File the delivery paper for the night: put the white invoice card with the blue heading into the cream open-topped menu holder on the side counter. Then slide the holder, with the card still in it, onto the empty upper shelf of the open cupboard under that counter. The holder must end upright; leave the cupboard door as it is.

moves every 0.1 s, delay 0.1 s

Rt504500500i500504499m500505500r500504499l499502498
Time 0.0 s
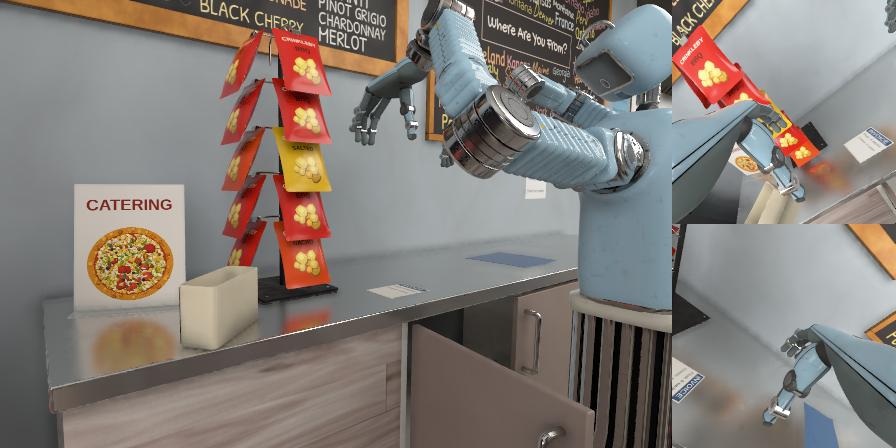C505 R589482545500600500442500582108t516523626i525655627m507655627r489656622l472656603e672441560 L527473474500600500557500418108t516477626i525345627m507345627r489344622l472344603e550481391

Rt508506502i501510495m499511496r498510495l496503498
Rt508507502i501510495m499511496r498510495l495502498
Rt509512503i501510495m499510496r498510495l496502498
Rt509512502i501510494m500509496l498503497
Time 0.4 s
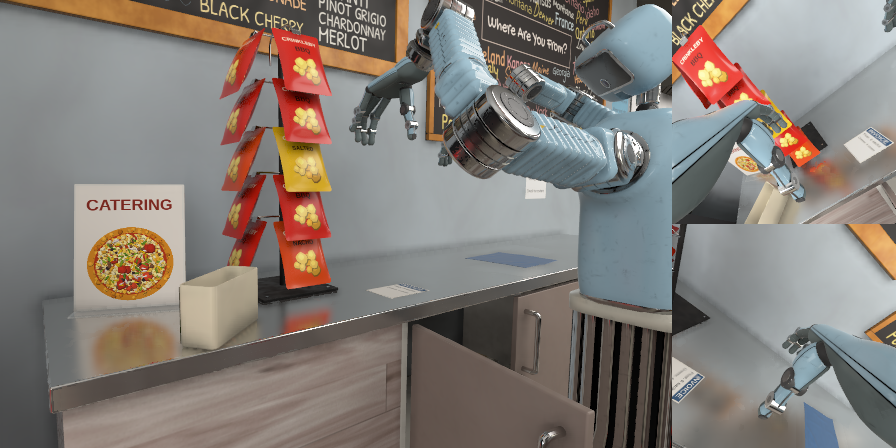C505 R589482545500600500442500582108t524528628i526665623m506666624r487666618l468658601e672441560 L527473474500600500557500418108t516477626i525345627m507345627r489344622l472344603e550481391

Rt509512502i500510494m500508497r499505498l498505495
Rt508513501i500509494m500506498r499504499l498505495
Rt508513500i500507496m500505499r500504499l499504495
Rt508510499i501505496m500504499r500503499l499504496
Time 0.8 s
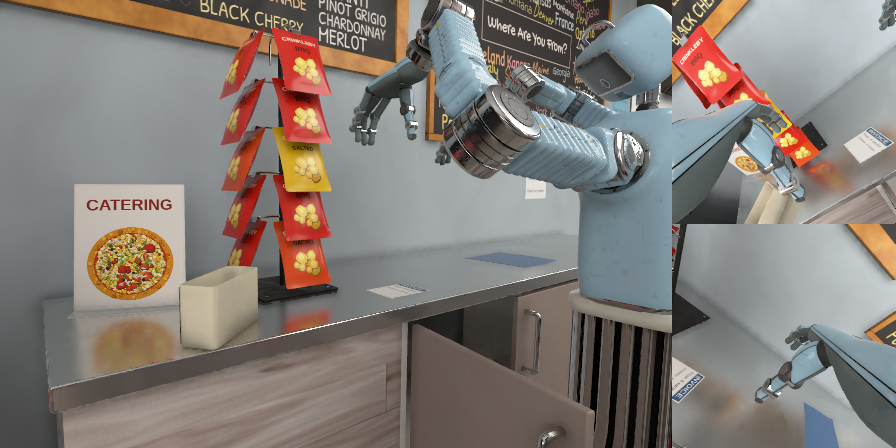C505 R589482545500600500442500582108t535544630i526677615m506676621r486673615l465663596e672441560 L527473474500600500557500418108t516477626i525345627m507345627r489344622l472344603e550481391

Rt508511499i501504497m500504499r500504499l499504495
Rt507511498m500504499l498505494
Rt507513497i500502499m500504499r500503499
Rt507513497m500504499r500504498l499503496
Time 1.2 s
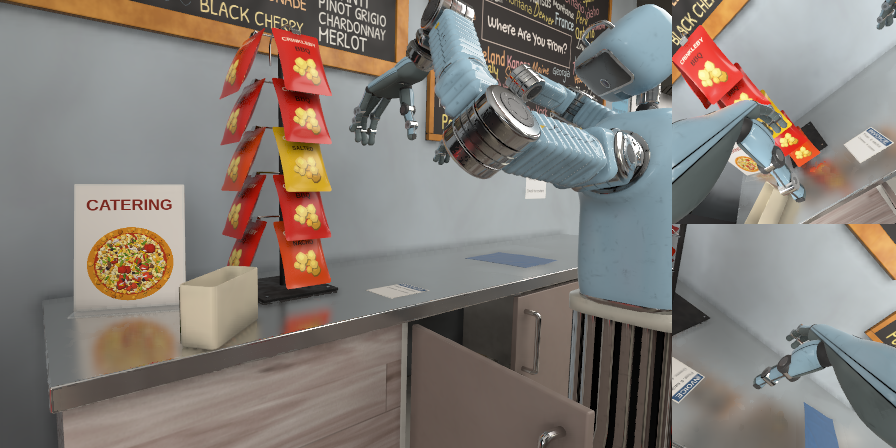C505 R589482545500600500442500582107t545558628i527682612m506681619r486677614l464669589e672441560 L527473474500600500557500418108t516477626i525345627m507345627r489344622l472344603e550481391

Rt506514496m500504499l499502497 Lt500499500i500501500m500501500r500501500l500501500
R499505499500498500500t506513496m500504499r500504498l499502497 Lt500492502i500512500m500512500r500512500l500507503
R496514499500494500500t506509496m500504499r500503498l499502497 Lt500490502i500512500l500511503
R493523499500491501500t506505497m500504499r500503499l499502497 Lt500490500i500512500m500512500r500512500l500514501
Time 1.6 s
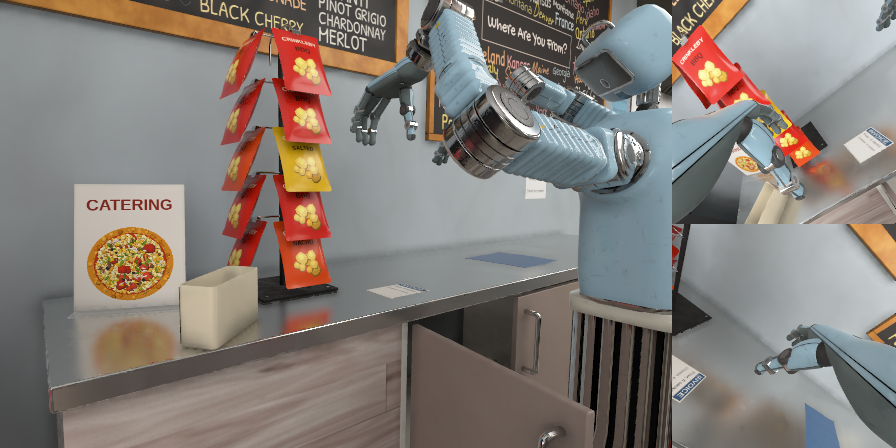C505 R589483545500600500440500580094t553574623i527683612m506687618r486682612l463671586e672442561 L527473474500600500557500418104t516473627i525352628m506352627r489352623l472350606e550481391

R491531498500488501500t506502497m500504498 Lt500488500i500512500m500512500r500512500l500512500
R490536497500485501500t506501497m500504498 Lt500490499i500512500m500512500r500512500l500511499
R489538496500484501500t506501497m500504498 Lt500492499i500512500m500512500r500512500l500511500
R489539496500484501500t506499498m500503498 L501499500t500493499i500512500m500512500r500512500l500512500
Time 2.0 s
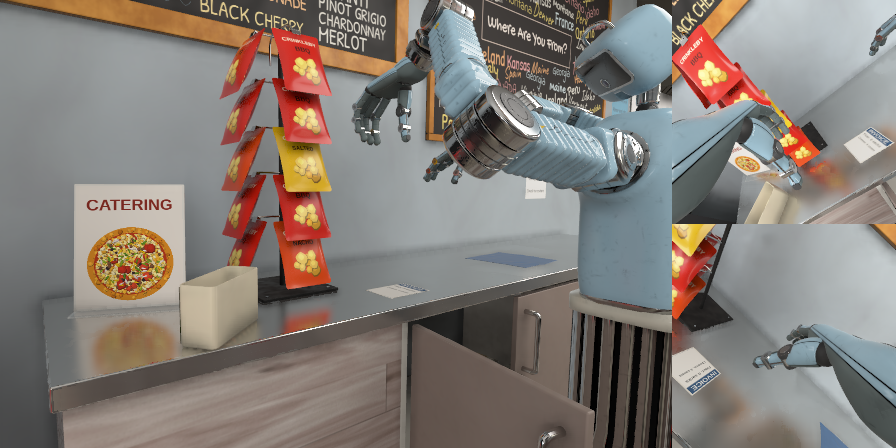C505 R584498544499600500425499567094t561577619i527683612m506692616r486684611l462672584e673451566 L527473474500600500557500418076t516461628i525368627m506367627r489367622l472367606e550481391

R489539496500485502500t506497498m500503498e505527510 Lt500491500i500512500m500512500r500512500l500511500
R489539496500485502500t506499497m500503498 Lt500489500i500505500m500505500r500505500l500505500
R488539496500484501500t505501497m500503499 Lt500488500i500505500m500505500r500505500l500503500
R488540497500484501500t505503496m500503499 Lt500488499
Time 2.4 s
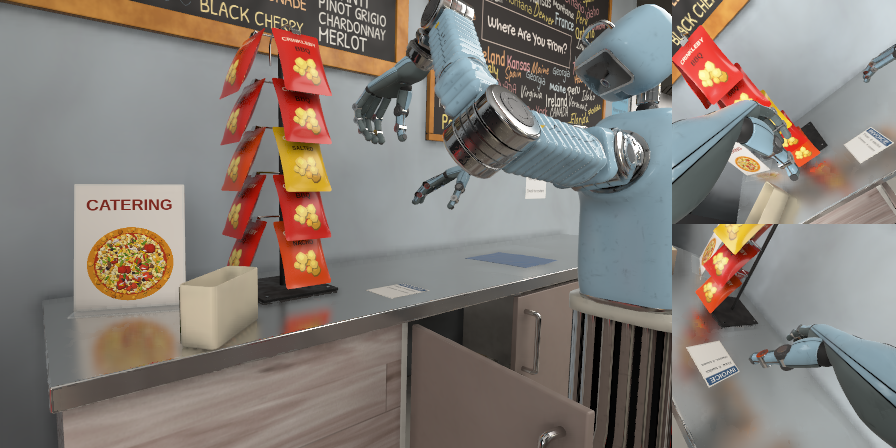C505 R579515542498600500412498547097t569577616i527683612m506696613r486684611l462672584e674463570 L527473474500600500557500418053t516449628i525380627m506379627r489379622l472378606e550481391

R489540497500484502500t505503496m500503498 Lt500499500i500503500
R490540497500484502500t505502497m500503498e507528505 Lt500495500i500506499m500504499
R491539497500484502500t505501496e505525503 L501500500t500498500i500501500m500501500
R491539497500484502500t505501496e504525502 Lt500493500i500503500m500501500
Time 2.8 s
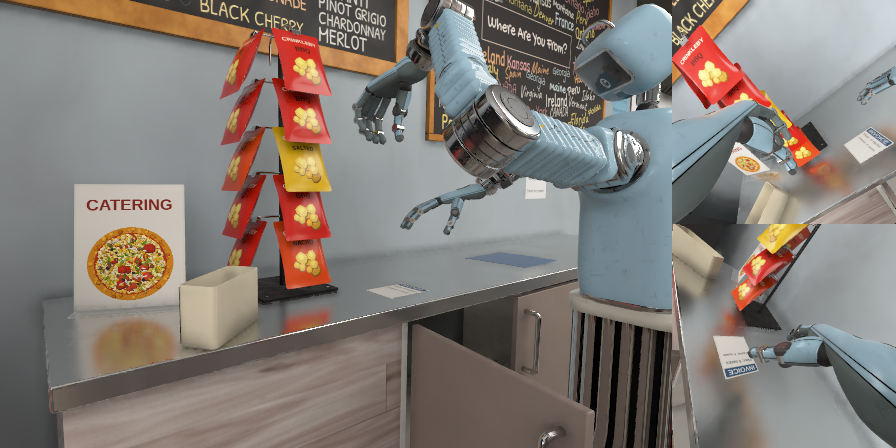C505 R574533540496600500403496523096t575579612i527683612m506700611r486684611l462672584e676477573 L527473474500600500557500418041t516442628i525385627m506384627r489382622l472379606e550481391

R492540497500485503500t505500497e503525501 Lt500498500i500497501m500499501
R493539497500485503500t505501496e502525500 Li500498500m500499500
R494539496500484503500t505501496e499521499
R495538497500485502500t505500496
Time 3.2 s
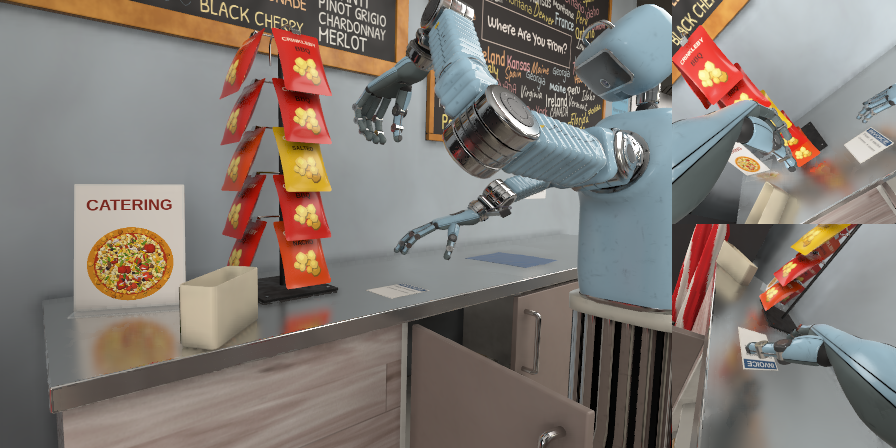C505 R570551539493600499400493499095t582581607i527683612m506701611r486684611l462672584e677487573 L527473474500600500557500418039t516438628i525383627m506383627r489382622l472379606e550481391

R495534498501487502500t505500496
R496527499501490502500t505501496
R497519499500493502500t504501496
R498510499500496501500t504501496
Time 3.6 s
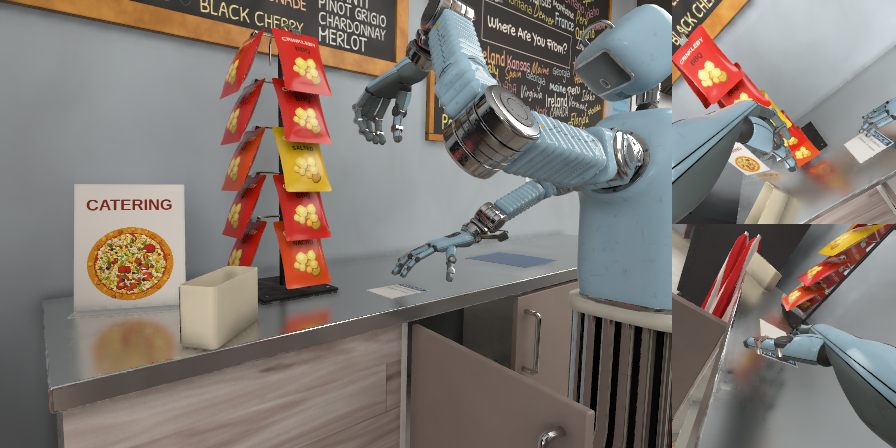C505 R568565537490599498403490479095t589581601i527683612m506701611r486684611l462672584e673493572 L527473474500600500557500418039t516439628i525383627m506383627r489382622l472379606e550481391

R500504499t504501495
Rt504501495
R500500501500500500500t504500495
Rt504501495
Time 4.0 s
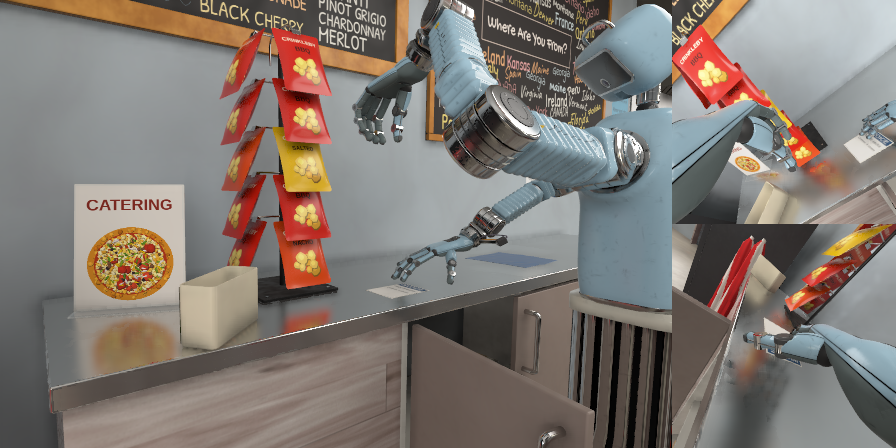C505 R568566537490599498403490477093t594582595i527683612m506701611r486684611l462672584e672493572 L527473474500600500557500418039t516439628i525383627m506383627r489382622l472379606e550481391

Rt504502495
R501503500t503502495
R501509500t504501495
R500512500t504500495
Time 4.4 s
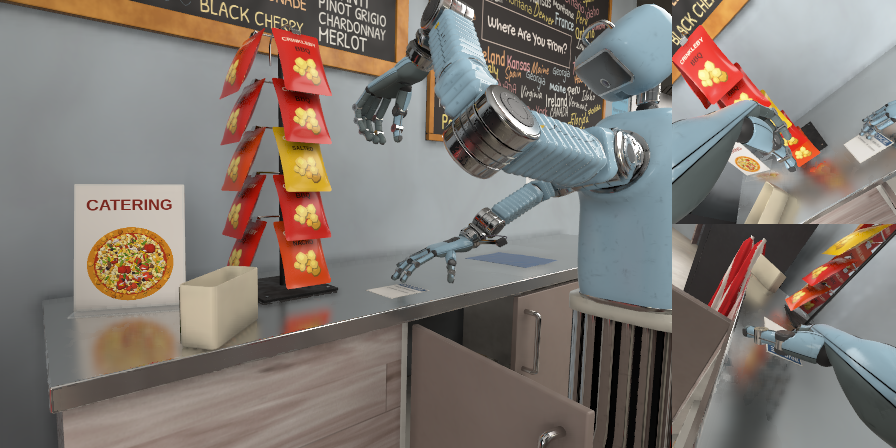C505 R568568537490599498403490477091t599584588i527683612m506701611r486684611l462672584e672494572 L527473474500600500557500418039t516439628i525383627m506383627r489382622l472379606e550481391

R500512500t504501495
R501509499t503501495
Rt503501495
R501502500t503501495i500499501r499500499
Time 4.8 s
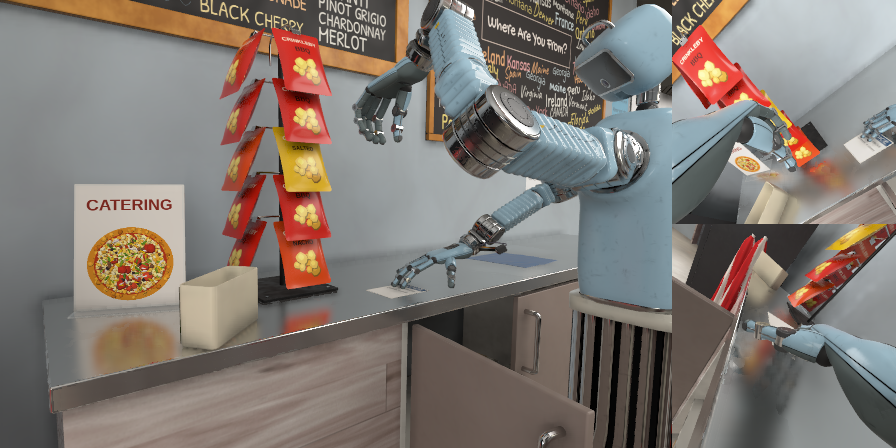C505 R568572537490599498403489477091t604585582i527684611m506701611r485685611l462672584e672498571 L527473474500600500557500418039t516439628i525383627m506383627r489382622l472379606e550481391

Rt503501495i500498502r499499499
Rt502502495i500497503
R500502500t502501495i500496503
R500504500i501495504r500500501
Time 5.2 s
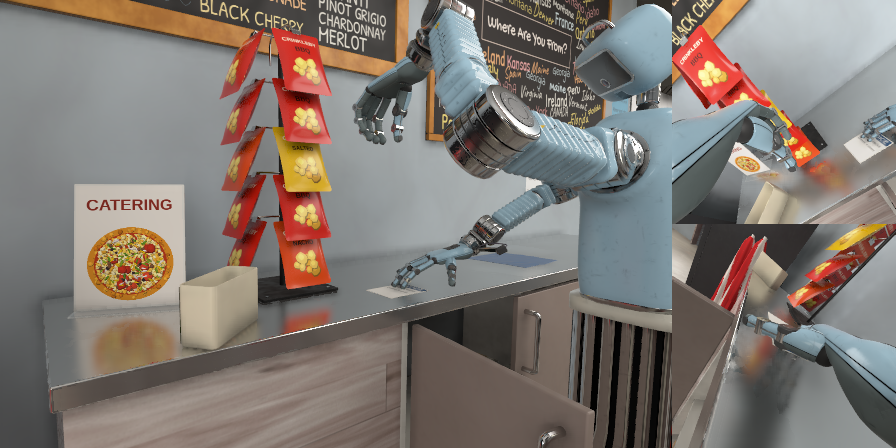C505 R568572537489599497403489477089t606587576i527684611m506701611r485684610l462672584e672498571 L527473474500600500557500418039t516439628i525383627m506383627r489382622l472379606e550481391

Rt501500498
R501504500t500501499i501495504r501500501
Rt500501500i500494505r501500501
hold
